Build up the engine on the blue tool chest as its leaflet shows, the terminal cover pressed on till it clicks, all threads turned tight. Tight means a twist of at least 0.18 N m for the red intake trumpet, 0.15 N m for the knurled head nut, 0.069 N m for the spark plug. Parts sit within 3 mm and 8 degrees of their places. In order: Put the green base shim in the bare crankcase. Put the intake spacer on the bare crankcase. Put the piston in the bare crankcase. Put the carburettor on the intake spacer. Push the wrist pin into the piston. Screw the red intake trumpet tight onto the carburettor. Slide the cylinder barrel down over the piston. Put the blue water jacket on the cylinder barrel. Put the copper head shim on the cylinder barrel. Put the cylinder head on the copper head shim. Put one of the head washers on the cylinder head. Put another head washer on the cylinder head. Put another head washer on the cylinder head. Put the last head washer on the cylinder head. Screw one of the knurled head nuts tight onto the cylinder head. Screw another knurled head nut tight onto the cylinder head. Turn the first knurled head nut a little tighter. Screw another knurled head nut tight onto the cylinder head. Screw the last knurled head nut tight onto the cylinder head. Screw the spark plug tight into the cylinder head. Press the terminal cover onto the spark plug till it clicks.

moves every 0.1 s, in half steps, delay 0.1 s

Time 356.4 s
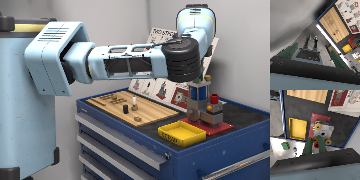C517 R548599588500600499557500582019e528563517 L425524647499600500592501462110e357495626

R501500502500528500500
hold
hold
R501500502502520499500
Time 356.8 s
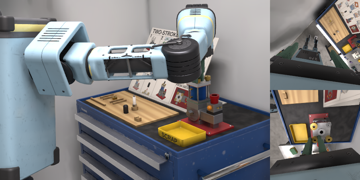C517 R548599588500600499574501568019e528564517 L425524647499600500592501462110e356495626

R501500502502538499500
R501500502500544500500
R501500502500544500500
R503500501500544500500
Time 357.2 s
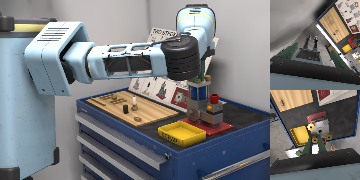C517 R548599589500600500587500549018e527562517 L425524647499600500592501462110e356495626

R502500499500544500500
R502500499500528500500
hold
R501500502
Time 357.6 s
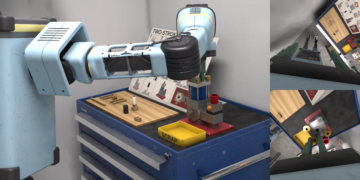C517 R548599589500600500597500524019e527562517 L425524647499600500592501462110e356495626

R501500502500502500500
hold
hold
R501500502500500500510
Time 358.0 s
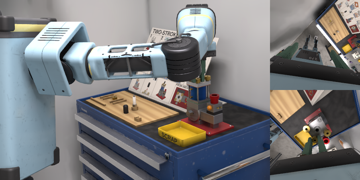C517 R548599589500600499597500523019e528563517 L425524647499600500592501462110e357495626

R501500502500500500507
hold
hold
R499500498500494500500
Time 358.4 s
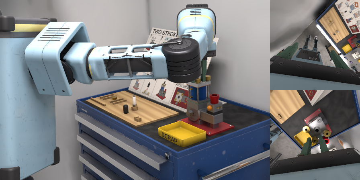C517 R548599589500600499597500523026e528564517 L426524648499600500592501462110e356495626

R499500498500458500500
R500500500500420500500
R501502502500404500500
R500500500500402500500
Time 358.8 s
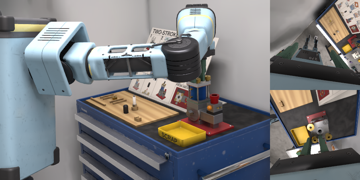C517 R548599589500600499581500559026e528563517 L425524647499600500592501462110e356495626

R500500500500400500500
R500500500500398500500
R500500500501400502500
R500500500501408502500
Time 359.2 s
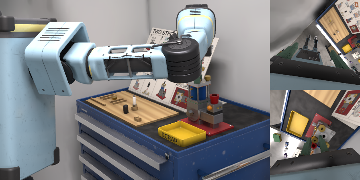C517 R548599589500600499519501598026e528564517 L425524648499600500592501462110e356495626

R500500500500442500500
hold
hold
R500500500502500499500
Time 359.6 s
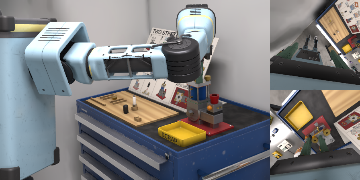C517 R548599589500600499484501599026e528563517 L425524648499600500592501462110e357495626

R502500499502500499483e499492498
R500500500500500500500e502508504
R500500500e503506505
Re502500504
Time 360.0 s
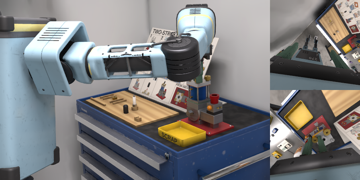C517 R548599589500600500484500599019e527562517 L425524647499600500592501462110e356495626

R500500500500510500500
R500500500500528500500
R500500500500530500500
R500500500500518500500
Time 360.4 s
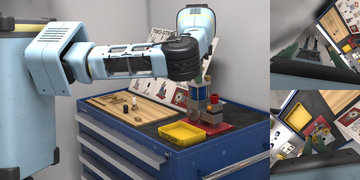C517 R548599589500600500496500600019e527562517 L425524647499600500592501462110e356495626

hold
hold
R500500500500518500500
R500500500500536500500
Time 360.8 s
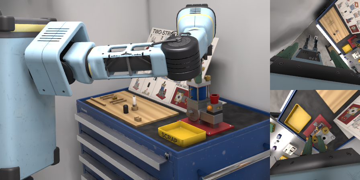C517 R548599589500600500502500600019e527562517 L426524648499600500592501462110e357495626

R500500500500542500500
R500500500500542500500
R500500500500542500500
R498500501500538500500
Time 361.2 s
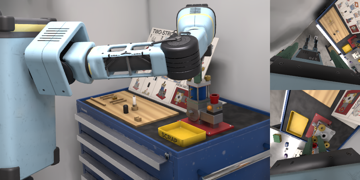C517 R548599589500600500532500595018e527561517 L425524647499600500592501462110e357495626

R498500501500526500500
R501500502
hold
hold
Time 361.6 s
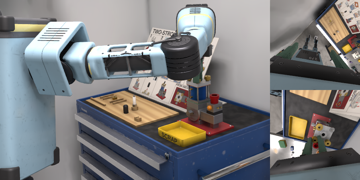C517 R548599589500600500546500589019e527562517 L425524647499600500592501462110e357495626

hold
R501500502500520500500
R501500502500540500500
R501500502500546500500
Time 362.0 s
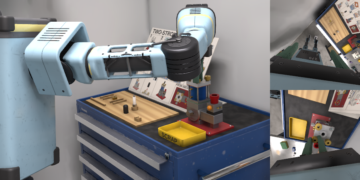C517 R548599589500600499554500584019e527562517 L425524647499600500592501462110e356495626

R501500502500544500500
R501500502500528500500
hold
hold
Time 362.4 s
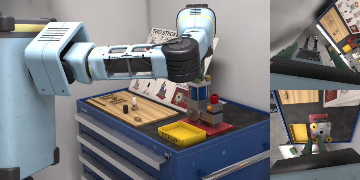C517 R548599589500600499573501568019e528563517 L425524647499600500592501462110e356495626

R501500502502518499500
R501500502502536499500e499492498
R501500502500542500500
R501500502500542500500
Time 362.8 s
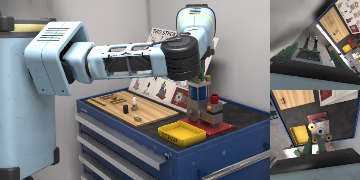C517 R548599589500600500584500554019e527562517 L425524647499600500592501462110e356495626

R503502501500542500500
R502502499500540500500
R501500502500526500500
hold
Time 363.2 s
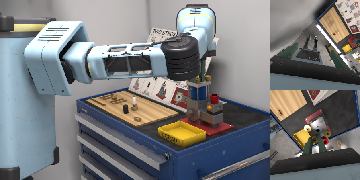C517 R548599589500600500596500528019e527562517 L425524648499600500592501462110e356495626

hold
hold
R501500502500500500510
R501500502500500500507
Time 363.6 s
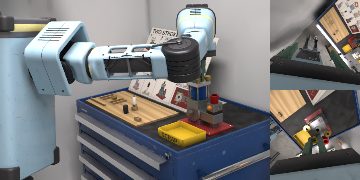C517 R548599589500600500596500527019e528563517 L425524647499600500592501462110e356495626

hold
hold
R499500498500494500500
R499500498500458500500
